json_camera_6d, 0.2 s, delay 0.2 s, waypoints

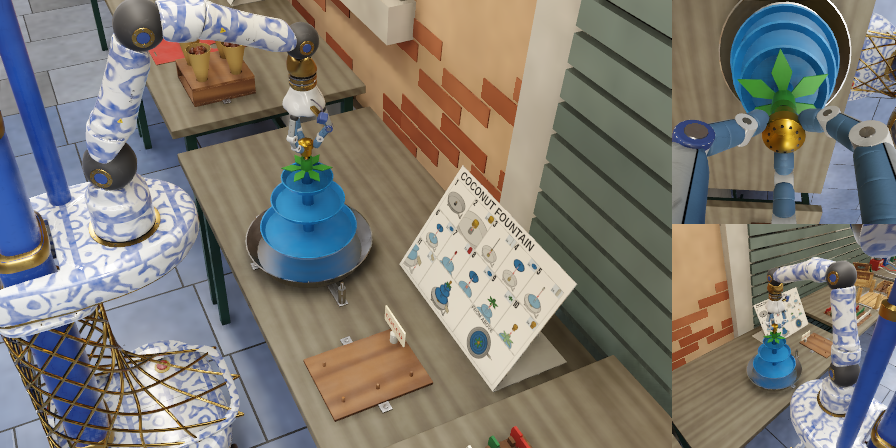R -68 -185 1683, 1 75 66, -100 -1 3, 29, tips 0 -22 146, 20 11 146, -20 11 146. Base. Camera 2046, 0 -75 -66
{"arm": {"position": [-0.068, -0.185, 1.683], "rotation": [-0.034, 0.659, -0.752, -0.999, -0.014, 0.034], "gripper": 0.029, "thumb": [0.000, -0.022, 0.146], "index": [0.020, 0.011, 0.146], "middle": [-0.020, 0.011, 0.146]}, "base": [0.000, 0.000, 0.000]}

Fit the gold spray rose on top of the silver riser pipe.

{"arm": {"position": [-0.068, -0.177, 1.690], "rotation": [-0.040, 0.654, -0.756, -0.999, -0.020, 0.035], "gripper": 0.015, "thumb": [0.000, -0.006, 0.138], "index": [-0.001, -0.002, 0.135], "middle": [0.001, -0.001, 0.135]}, "base": [0.000, 0.000, 0.000]}
